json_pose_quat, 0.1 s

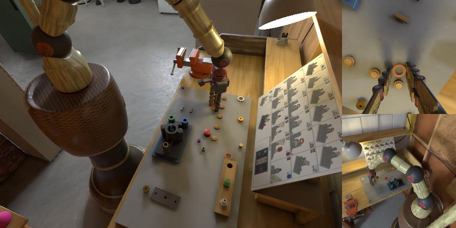R 634 -200 818, 0 0 -100, 17 99 0, 33. Base. Camera 244 -775 1522, 17 65 -74, 94 -34 -8
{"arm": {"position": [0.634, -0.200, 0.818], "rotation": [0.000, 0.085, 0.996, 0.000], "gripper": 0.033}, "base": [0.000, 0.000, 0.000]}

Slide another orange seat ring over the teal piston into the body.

{"arm": {"position": [0.633, -0.200, 0.816], "gripper": 0.028}}
